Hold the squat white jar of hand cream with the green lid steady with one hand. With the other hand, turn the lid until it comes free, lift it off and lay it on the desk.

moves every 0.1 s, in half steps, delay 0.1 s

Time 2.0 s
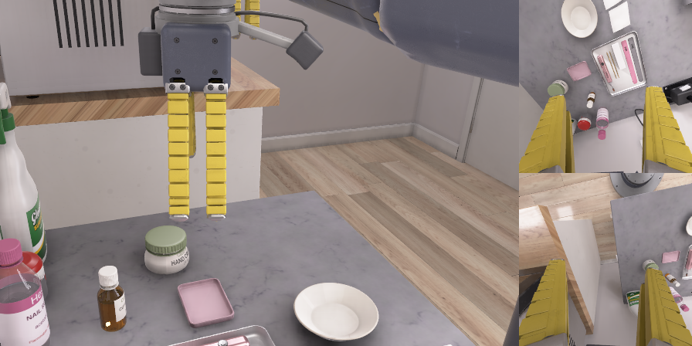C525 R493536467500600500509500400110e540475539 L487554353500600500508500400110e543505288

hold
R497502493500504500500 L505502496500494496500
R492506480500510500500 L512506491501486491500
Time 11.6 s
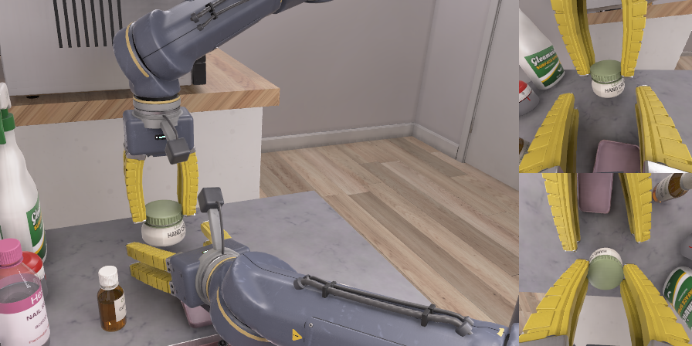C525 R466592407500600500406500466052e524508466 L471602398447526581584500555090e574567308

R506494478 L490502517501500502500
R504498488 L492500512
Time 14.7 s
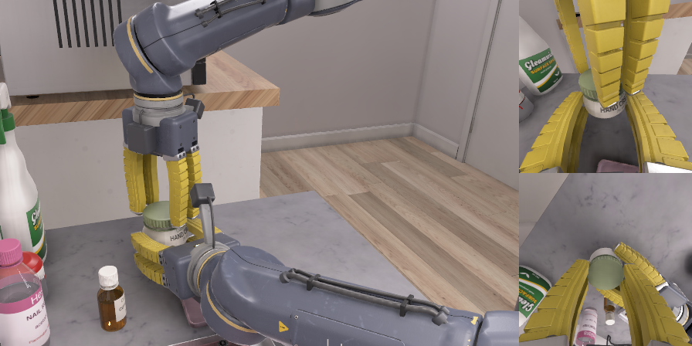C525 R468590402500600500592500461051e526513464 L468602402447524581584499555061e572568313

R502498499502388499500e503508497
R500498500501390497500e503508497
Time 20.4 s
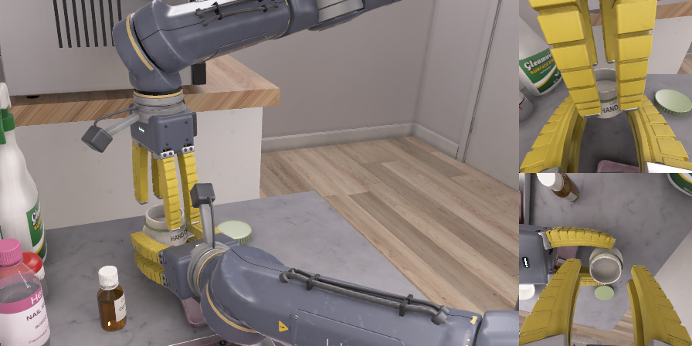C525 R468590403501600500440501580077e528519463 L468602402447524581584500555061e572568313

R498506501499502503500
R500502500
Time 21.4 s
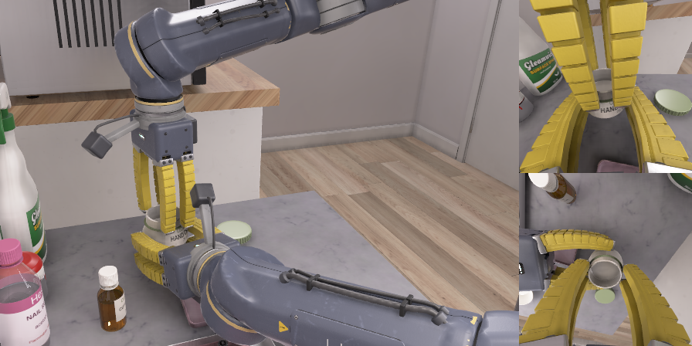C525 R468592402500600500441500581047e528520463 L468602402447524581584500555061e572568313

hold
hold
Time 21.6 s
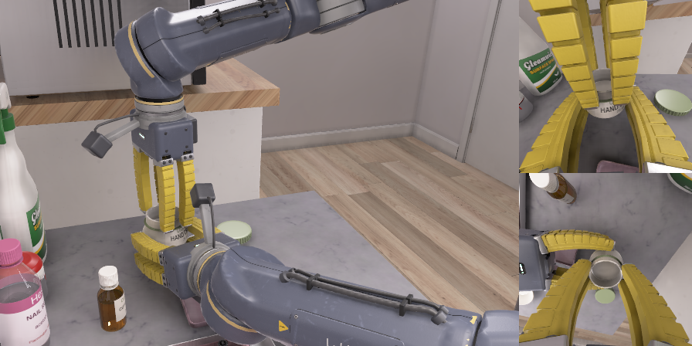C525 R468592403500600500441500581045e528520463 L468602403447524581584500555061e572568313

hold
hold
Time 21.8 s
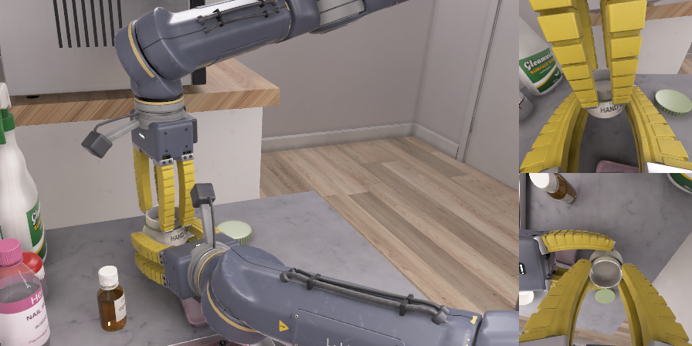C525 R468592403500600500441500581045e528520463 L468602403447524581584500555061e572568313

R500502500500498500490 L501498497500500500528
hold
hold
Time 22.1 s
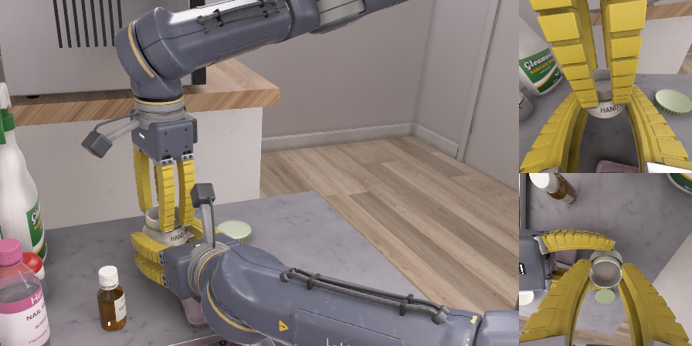C525 R468592402500600499441500581045e528520463 L468602402447524581584500555061e572568313

R501500502502500499500 L500498500
hold
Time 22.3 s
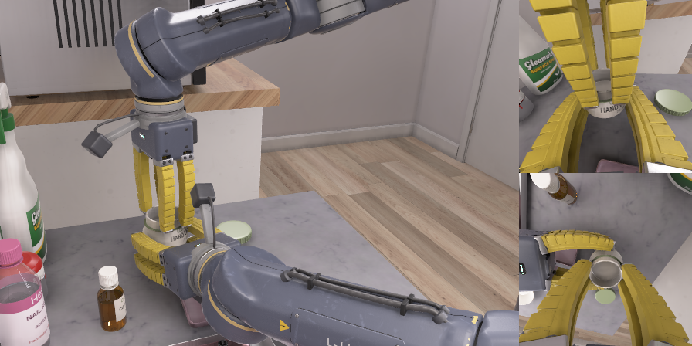C525 R468592402500600499441501581044e528520463 L468602402447524581583500555061e572568312

R499500498
hold
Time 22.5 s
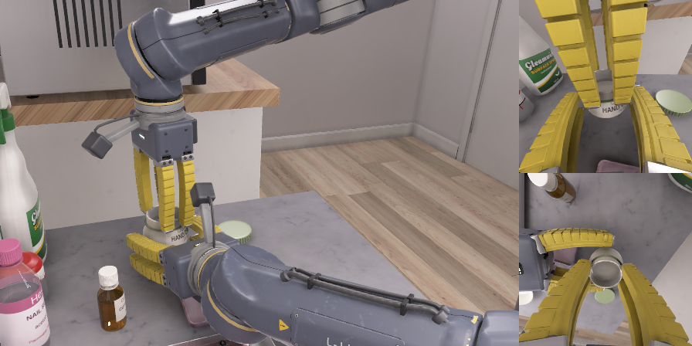C525 R468592403500600500441500581044e528520463 L467602402447524581584500555081e572568312

hold
L507500491
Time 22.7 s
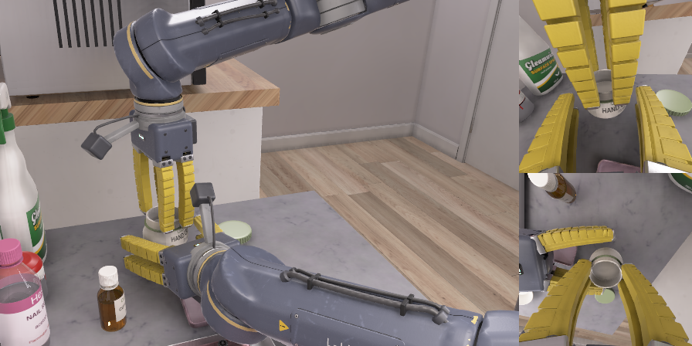C525 R468592403500600500441500581044e528520462 L468602402447524581584500555090e572568312

L519498473497500499500
R500502500500502500500 L530492456
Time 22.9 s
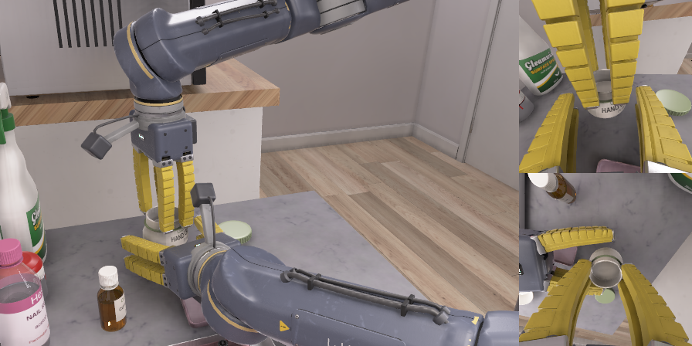C525 R468592403500600500441500581044e528520462 L468602402447524581584500555090e573568312

R500510500500504500500 L534486446497500497500
R499520498500508500500 L535480443497502497500
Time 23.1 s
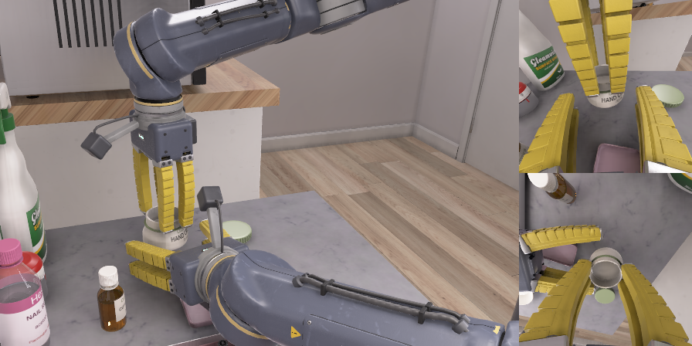C525 R468592403500600500442500581044e528520462 L471601397447526581583500555090e575567306

R499528498500512500500 L531476449495502498500
R502530499500512500500 L527476459
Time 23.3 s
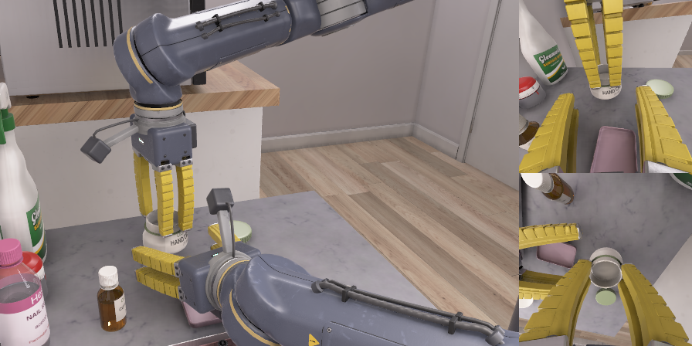C525 R468594402500600500444500583044e529521461 L475599391447527580584500555090e578563299

R500530500501512502500 L522474468497500499500
R499526498501512502500 L518476474
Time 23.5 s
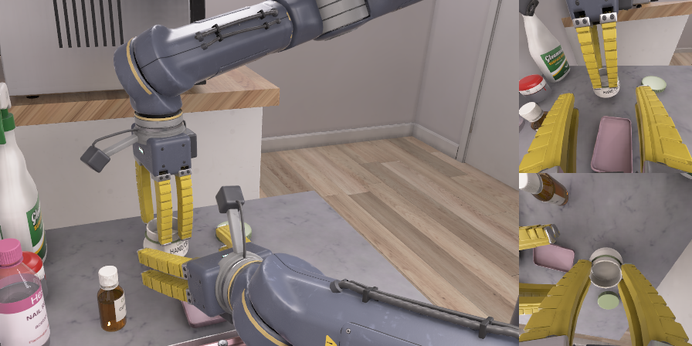C525 R468598402501600500448500585044e530523460 L478596386448529580584500555090e580559293

R499520498500508500500 L513480480499502498500
R501512502500504500534 L508488488499502498500
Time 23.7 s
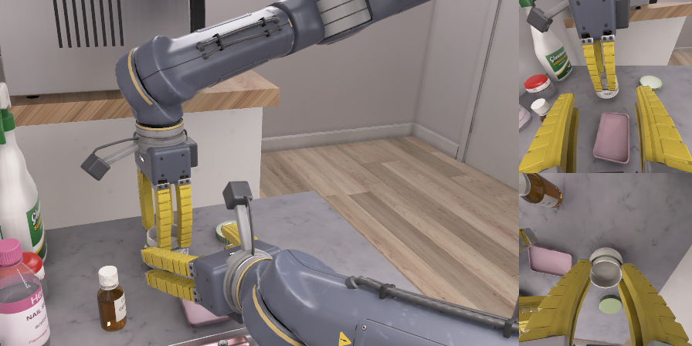C525 R468601402500600500452500588044e531524458 L480594383447530580583500555090e581556288

R501504502
hold
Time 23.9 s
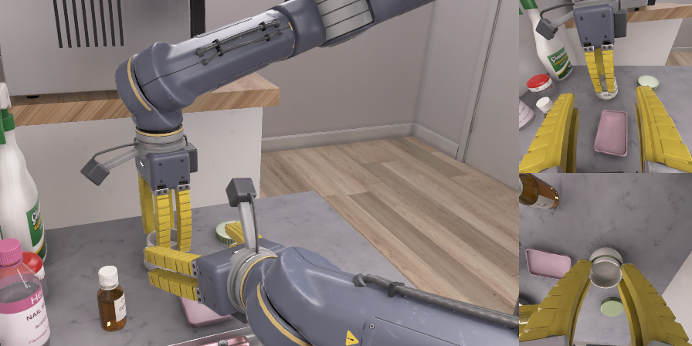C525 R468602402500600500453500588044e531525458 L481592381448531580584500555090e581554286

L500500500
hold
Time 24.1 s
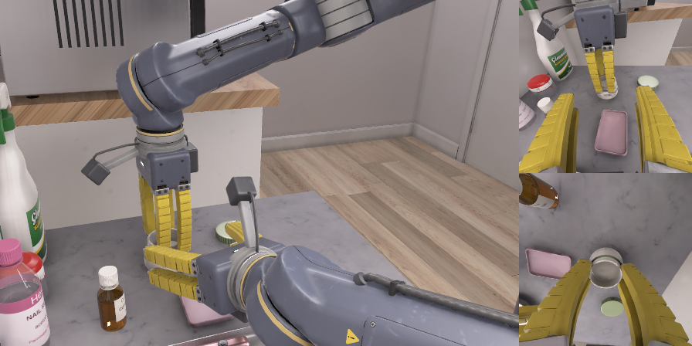C525 R468602402500600500454500589047e531525458 L481592381448531580584500554090e581554286

hold
hold
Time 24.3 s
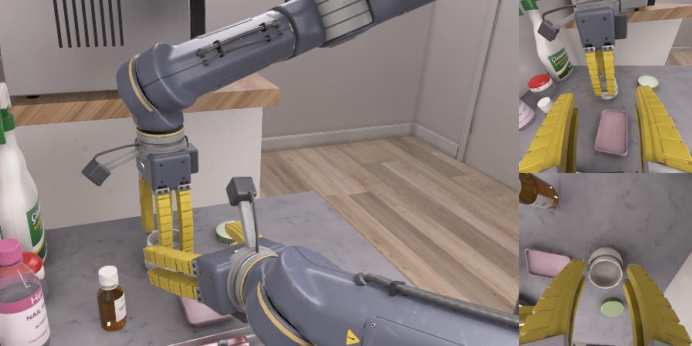C525 R468602402500600500453500589070e531525458 L481592381448531580584500554090e581554286

hold
hold
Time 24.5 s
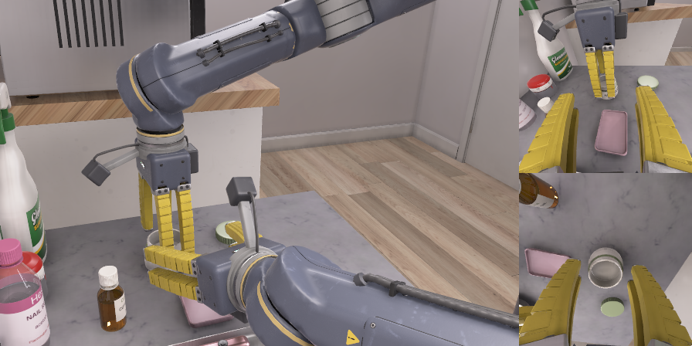C525 R468602402500600500453500589077e531525458 L481592381448531580584500554090e581554286

hold
R500478500
R501454502e486476525
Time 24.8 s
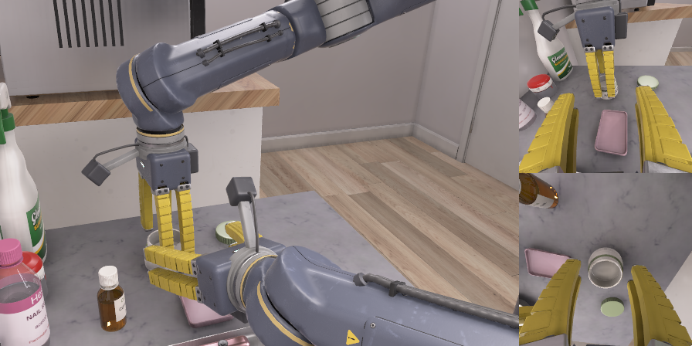C525 R468602402500600500453500589077e531525458 L481592381448531580584500554090e581554286

R505432502e481464538
R510420503
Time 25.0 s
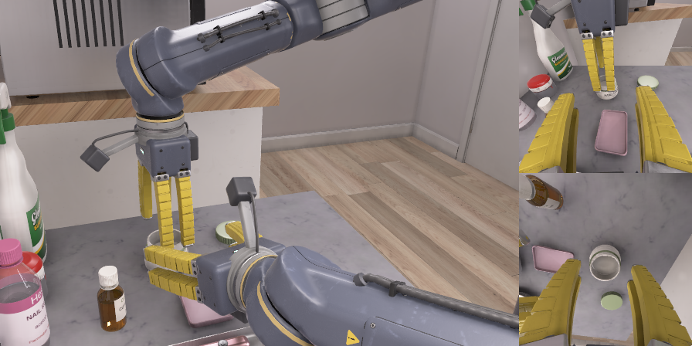C525 R468596403500600500454499589077e530522461 L481592381448531580584500554090e581554286

R513418506
R516424507
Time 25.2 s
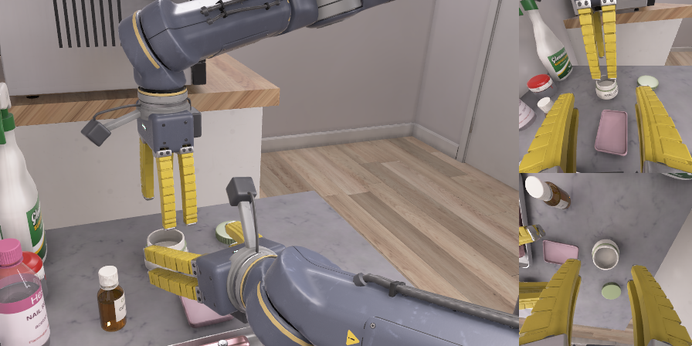C525 R469587403499600500453499589077e527518465 L481592381448531580584500554090e581554286

R516440507
R513458506
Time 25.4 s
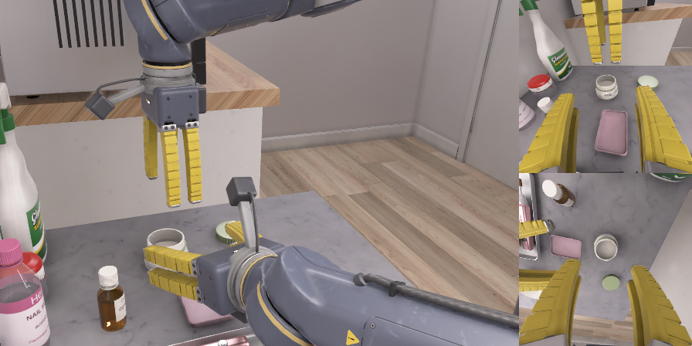C525 R471579404499600500454499589077e526515470 L481592381448531580584500554090e581554286

R507478502
hold
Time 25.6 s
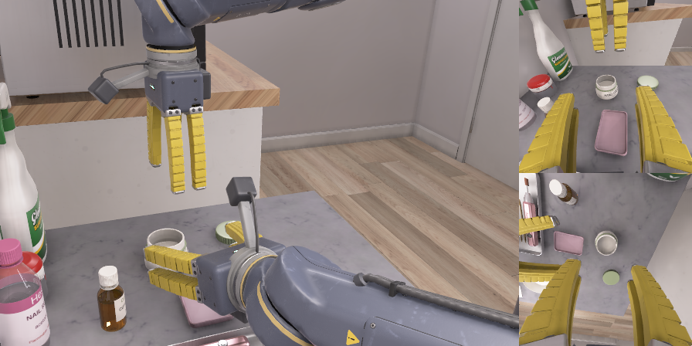C525 R472575404499600500453499588077e525512472 L481592381448531580584500554090e581554286

hold
hold
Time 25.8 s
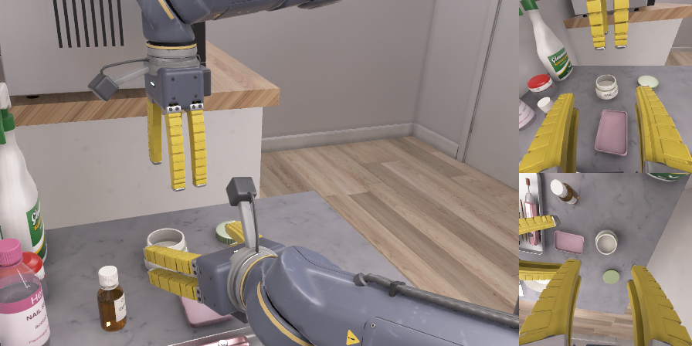C525 R472575404500600500453500589077e525512473 L481592381448531580584500554090e581554286

hold
hold
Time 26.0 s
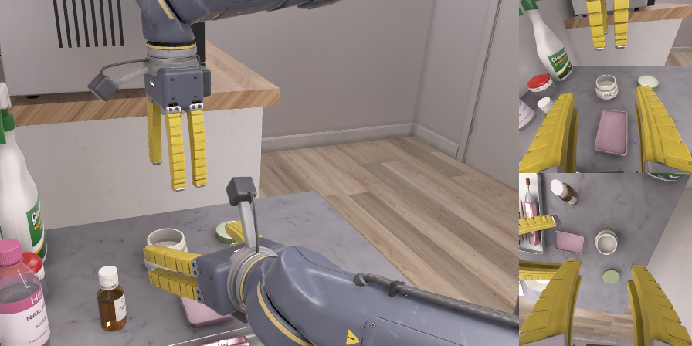C525 R472575404500600500453500589077e525512472 L481592381448531580584500554090e581554286

hold
hold
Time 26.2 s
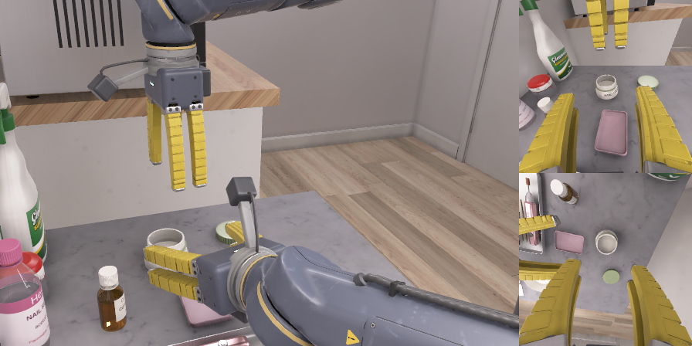C525 R472575404500600500453500589077e525512472 L481592381448531580584500554090e581554286

hold
hold
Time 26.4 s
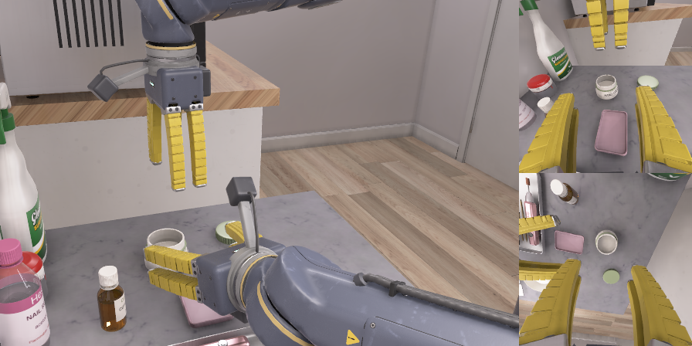C525 R472575404500600500453500589077e525512472 L481592381448531580584500554090e581554286

hold
hold
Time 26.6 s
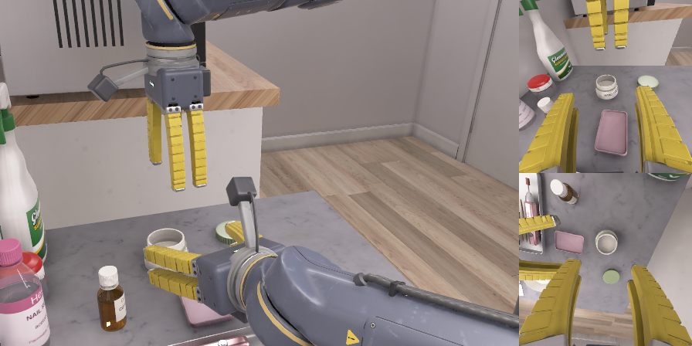C525 R472575404500600500453500589077e525512472 L481592381448531580584500554090e581554286

done
